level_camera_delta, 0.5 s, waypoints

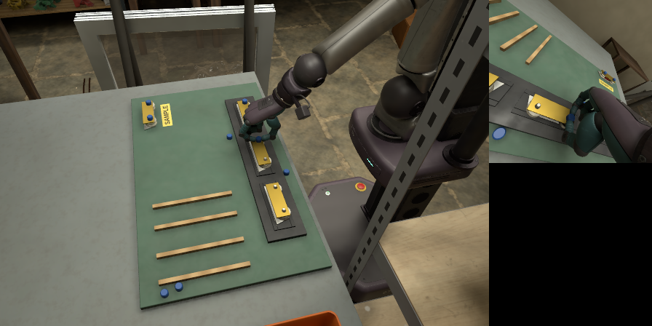R 43 694 695, 1 100 0, -100 1 -5, 4, tips 18 33 106, 18 61 108, 6 45 65, -10 41 58, -22 41 53. Base. Camera 737, 1 75 66, 100 -1 0

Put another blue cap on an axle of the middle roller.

R498484502500504500508t500494500i500504499m500500502r500498501l500500501 B500499500
